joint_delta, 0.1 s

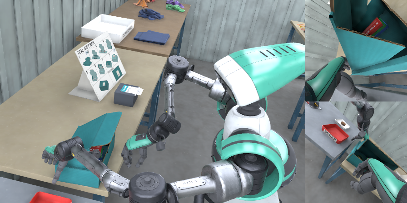R joints 110 18 -100 120 58 -85 101, 413 64 907, 0 -1 -100, 99 10 0, 16, tips 15 31 124, 21 62 126, 4 62 126, -12 63 122, -28 65 110. L joints 94 36 -93 71 88 -41 -32, 690 143 857, 29 17 -94, -50 87 0, 85, tips 15 3 125, 21 -97 125, 4 -96 126, -12 -98 122, -27 -97 106. Torso joints 203. Base. Camera 257 920 1683, 12 -86 -50, -97 -20 12

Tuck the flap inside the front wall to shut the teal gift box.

R514508554450598493424500t499500500i500499499m500499499r500500500l500500500 L500500500500500500499499t500500500i501501500m500500500r500500500l500500500 B500500500
